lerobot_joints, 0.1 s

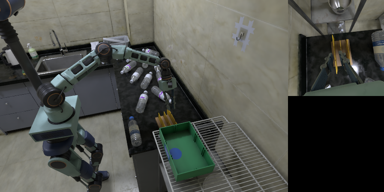R joints -35 68 -54 63 31 64 71, 683 12 176, 7 -36 -93, -97 -22 1, 24. Torso joints 434. Base. Camera 425 -744 941, 9 76 -65, 98 -17 -6
{"j1.pos": -34.7, "j2.pos": 68.1, "j3.pos": -54.3, "j4.pos": 62.6, "j5.pos": 30.9, "j6.pos": 63.8, "j7.pos": 70.5, "grip.pos": 17, "t1.pos": 434.1, "forward.pos": 0.0, "left.pos": 0.0, "turn_left.pos": 0.0}

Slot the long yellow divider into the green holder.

{"j1.pos": -31.6, "j2.pos": 75.0, "j3.pos": -54.8, "j4.pos": 54.2, "j5.pos": 31.3, "j6.pos": 66.6, "j7.pos": 79.4, "grip.pos": 17, "t1.pos": 434.2, "forward.pos": 0.0, "left.pos": 0.0, "turn_left.pos": 0.0}
